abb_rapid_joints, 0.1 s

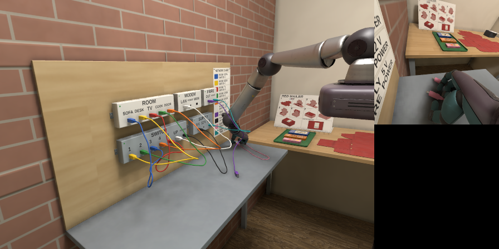R joints 22 95 11 49 101 -52 -11, 621 -307 832, 36 -22 -91, -53 -85 0, 14, tips 17 27 106, 17 67 108, 7 44 74, -10 41 66, -21 39 59. Torso joints 909. Base. Camera 56 868 1278, 61 -75 -24, -78 -62 -4
MoveAbsJ [21.7,95.0,10.9,49.4,100.8,-51.8,-11.5], vmax, fine, tool0;
g_MoveTo 13.7;
Set_thumb [16.7,26.7,106.4];
Set_index [17.1,67.2,108.2];
Set_middle [6.5,43.6,74.3];
Set_ring [-10.1,40.5,66.0];
Set_little [-21.4,38.8,59.4];
Set_torso [908.9];
Set_base [0.0,0.0,0.0];

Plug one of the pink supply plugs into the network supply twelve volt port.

MoveAbsJ [21.2,97.7,11.0,45.9,100.9,-52.1,-11.1], vmax, fine, tool0;
g_MoveTo 13.9;
Set_thumb [16.9,25.9,107.1];
Set_index [16.8,66.9,108.2];
Set_middle [6.5,43.7,74.4];
Set_ring [-10.2,40.6,66.2];
Set_little [-21.1,38.8,59.3];
